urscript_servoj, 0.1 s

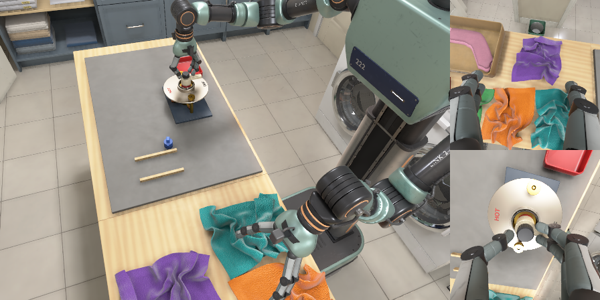R joints 12 53 87 53 -101 168, 455 -528 163, 0 0 -100, -98 -18 0, 34, tips 0 -26 146, 12 25 146, -12 25 147. L joints 24 0 113 0 -102 90, 603 238 279, 58 0 -82, 0 -100 0, 126, tips 0 75 145, 12 -74 147, -12 -74 147. Torso joints 792. Base. Camera 810 391 933, -33 -53 -78, -89 44 7
servoj([0.2143, 0.9216, 1.5260, 0.9177, -1.7574, 2.9279]) # right
rq_move(187) # right
set_thumb([0.000, -0.026, 0.146]) # right
set_index([0.012, 0.025, 0.146]) # right
set_middle([-0.012, 0.025, 0.147]) # right
servoj([0.4192, 0.0055, 1.9737, 0.0044, -1.7729, 1.5727]) # left
rq_move(0) # left
set_thumb([0.000, 0.075, 0.145]) # left
set_index([0.012, -0.074, 0.147]) # left
set_middle([-0.012, -0.074, 0.147]) # left
set_torso([0.792])
set_base([0.000, 0.000, 0.0000])

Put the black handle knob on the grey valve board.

servoj([0.2144, 0.9215, 1.5256, 0.9177, -1.7573, 2.9258]) # right
rq_move(201) # right
set_thumb([0.000, -0.022, 0.146]) # right
set_index([0.012, 0.021, 0.146]) # right
set_middle([-0.012, 0.020, 0.147]) # right
set_base([0.000, 0.000, 0.0003])
